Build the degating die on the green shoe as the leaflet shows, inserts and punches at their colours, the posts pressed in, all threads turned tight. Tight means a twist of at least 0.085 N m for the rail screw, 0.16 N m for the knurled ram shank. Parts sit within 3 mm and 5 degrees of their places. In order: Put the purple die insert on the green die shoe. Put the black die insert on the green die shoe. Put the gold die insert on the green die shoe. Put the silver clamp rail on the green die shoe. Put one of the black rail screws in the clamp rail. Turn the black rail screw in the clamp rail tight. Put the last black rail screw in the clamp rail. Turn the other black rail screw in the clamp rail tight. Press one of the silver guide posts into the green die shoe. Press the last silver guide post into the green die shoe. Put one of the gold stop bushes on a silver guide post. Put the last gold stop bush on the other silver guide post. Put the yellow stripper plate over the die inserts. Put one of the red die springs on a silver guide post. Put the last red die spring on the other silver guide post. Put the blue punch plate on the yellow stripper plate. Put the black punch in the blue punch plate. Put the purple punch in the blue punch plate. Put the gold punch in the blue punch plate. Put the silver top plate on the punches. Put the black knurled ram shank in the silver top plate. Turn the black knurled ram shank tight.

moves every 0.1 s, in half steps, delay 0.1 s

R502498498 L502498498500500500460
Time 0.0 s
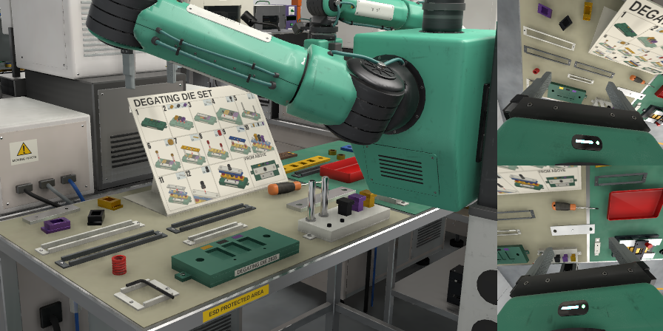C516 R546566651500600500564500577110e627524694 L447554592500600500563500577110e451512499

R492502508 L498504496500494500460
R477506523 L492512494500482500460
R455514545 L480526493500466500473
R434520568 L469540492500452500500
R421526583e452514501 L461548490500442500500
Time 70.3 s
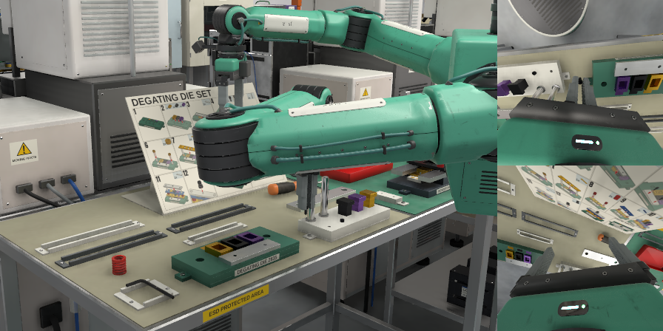C516 R489576631500600500529500596110e572528671 L528612556501600501415501448009e493559472

L440498441500434500500
L440498441500436500500
L440498441500436500500
L441500443498436500500
L441500443498436502500
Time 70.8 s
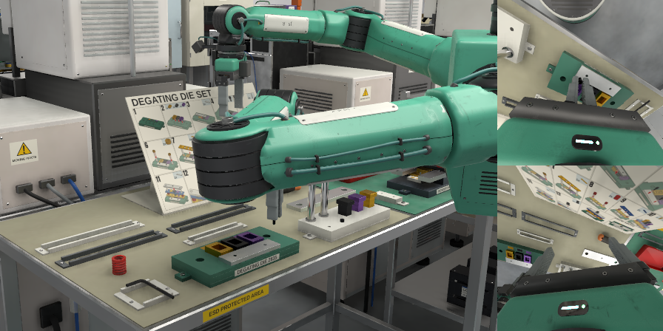C516 R489576631500600500529500596110e572528671 L512612541501600501461501408009e495558451

L443500445498438502500
L447504447500440500500
L451510451500446500500
L457518458500454502500
L477524477500474502500
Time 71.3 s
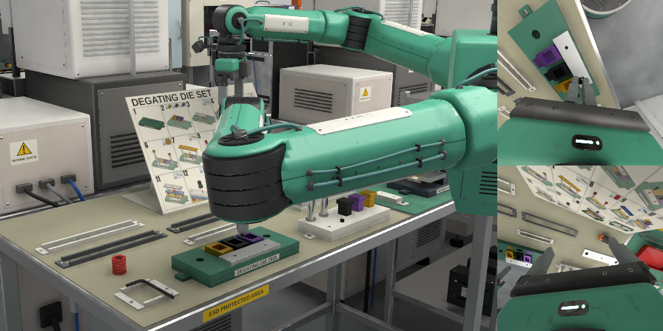C516 R489576631500600500529500596110e572528671 L496614527500600501515500401009e500559435

L494526492500492500500
L502520500
L502512500
L502506500
hold
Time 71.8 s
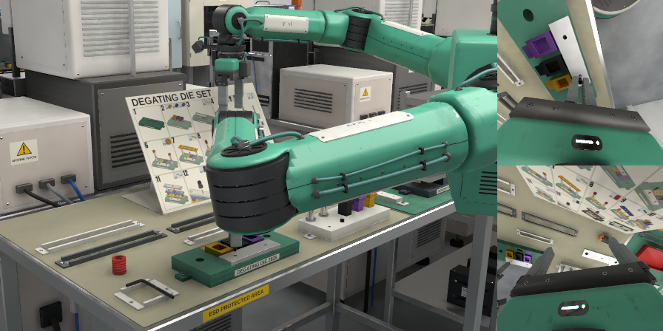C516 R489576631500600500529500596110e572528671 L494619526500600501523500403009e501562433

hold
hold
Le496482502
Le492454504
Le490440507
Le491438511
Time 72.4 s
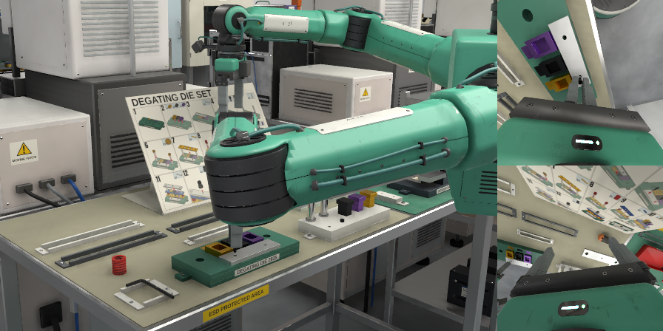C516 R489576631500600500529500596110e572528671 L494620526500600501523501403009e500557433

Le491434513
Le493430518
L502496498e495436520
Le497438522
Le499450518
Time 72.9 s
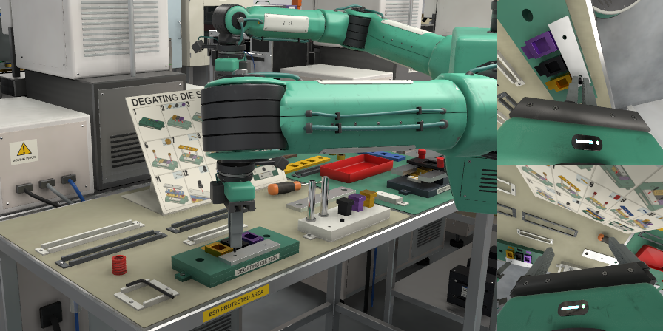C516 R489576631500600500529500596110e572528672 L494620526500600500523500403009e499539436

hold
hold
hold
hold
L502502500
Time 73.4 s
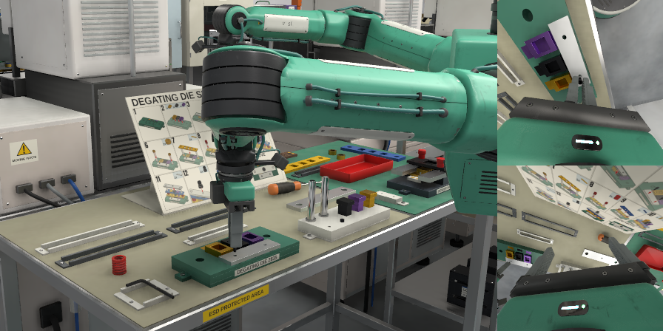C516 R489576631500600500529500596110e572528671 L494619526500600501523500403009e499533438

L502506500
L502508500
L502508500
L502510500
L502510498
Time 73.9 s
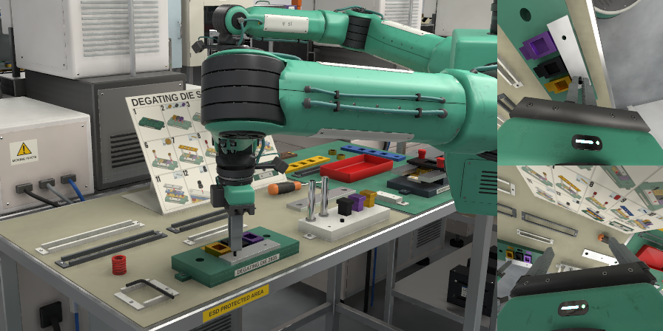C516 R489576631500600500529500596110e572528671 L494622526500600501523500403009e499534438

L502510498
L502508498
L502504500
L502498500
hold
hold
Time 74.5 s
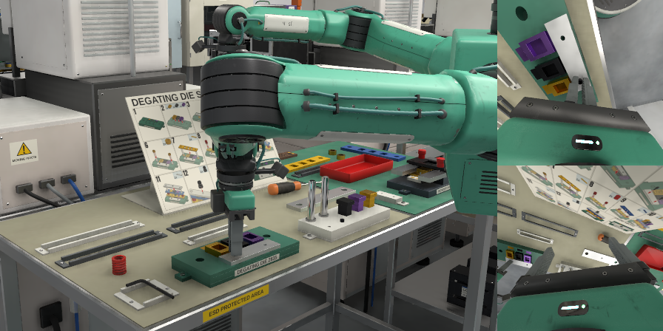C516 R489576631500600500529500596110e572528671 L494624526500600501523500403009e498535439

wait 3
L502498498500544502500
L502498498500588502500
L502498498498602500500
L502498498498604500500e498496506
L500498498500606500500
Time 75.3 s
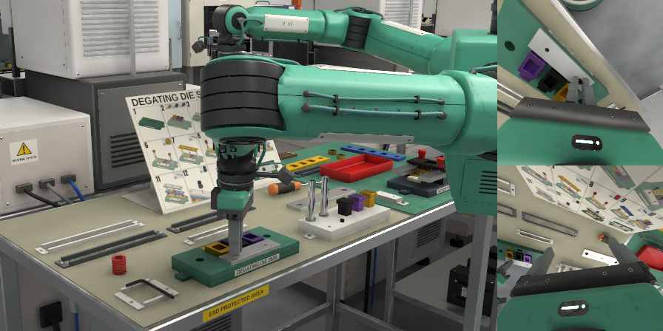C516 R489576631500600500529500596110e572528671 L494624526500600500472500404009e498536438

L500498498500604500500
L500498498500604500500e498500506
L500498498500606500500
L500498498498606500500
L500498498498604500500e498500506
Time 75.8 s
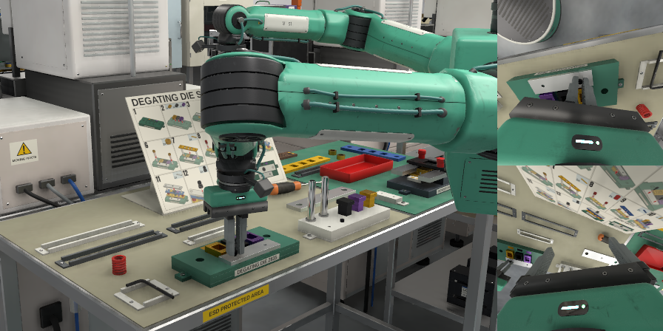C516 R489576631500600500529500596110e572528671 L494624526500600501404500471009e498535438

L500498498500606500500
L500498498500606500500
L500498498500606500500e498500506
L502498498500604500500
L502498500500604500500
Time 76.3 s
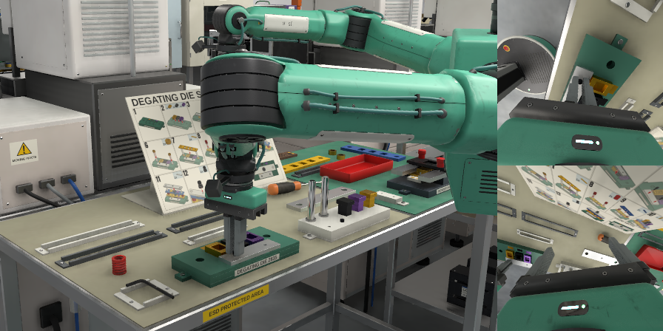C516 R489576631500600500529500596110e572528672 L494624526500600501423500564009e498535439

L502498500498606500500e498498506
L502498500500606500500
L502498500500606500500
L502498498498606500500e498498506
L502498498498606500500
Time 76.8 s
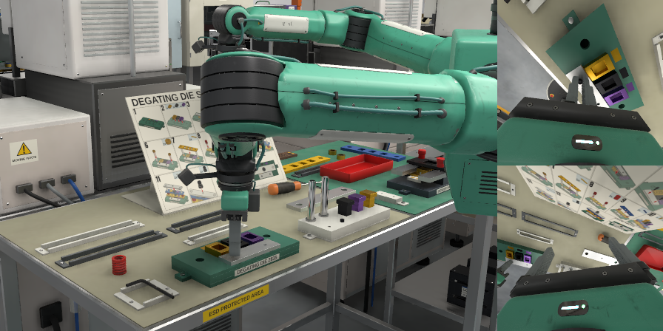C516 R489576631500600500529500596110e572528671 L494624526500600501511499599009e498535439

L502498498498604500500
L502498498500604500500e498500506
L502498498500606500500
L502498498498598500500
L502498498498562500500
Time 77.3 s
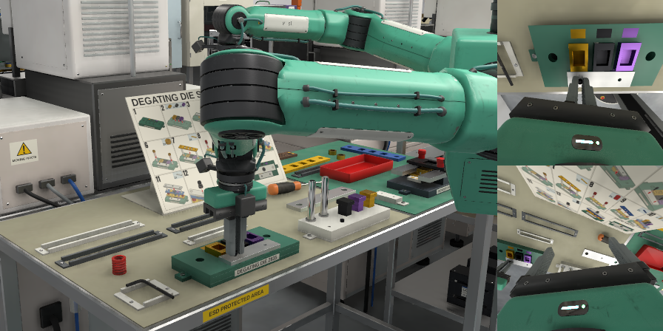C516 R489576631500600500529500596110e572528672 L494624526500600501589500545009e498534439

hold
hold
L502498498500500500500
hold
hold
L502498498500488500510
